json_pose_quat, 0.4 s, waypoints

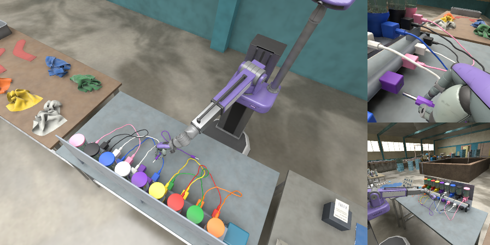R 785 -250 98, 51 1 -86, 3 -100 1, 0, tips 17 40 121, 16 63 122, 7 32 70, -7 28 63, -17 31 56. Base. Camera 1198 125 1309, -50 -26 -83, -54 84 6
{"arm": {"position": [0.785, -0.250, 0.098], "rotation": [0.000, 0.964, 0.017, 0.264], "gripper": 0.000, "thumb": [0.017, 0.040, 0.121], "index": [0.016, 0.063, 0.122], "middle": [0.007, 0.032, 0.070], "ring": [-0.007, 0.028, 0.063], "little": [-0.017, 0.031, 0.056]}, "base": [0.000, 0.000, 0.000]}

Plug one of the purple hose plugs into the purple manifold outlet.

{"arm": {"position": [0.800, -0.283, 0.060], "rotation": [0.000, 0.965, 0.017, 0.263], "thumb": [0.021, 0.069, 0.104], "index": [0.022, 0.030, 0.109], "middle": [0.007, 0.032, 0.069], "ring": [-0.008, 0.029, 0.063], "little": [-0.017, 0.031, 0.057]}}
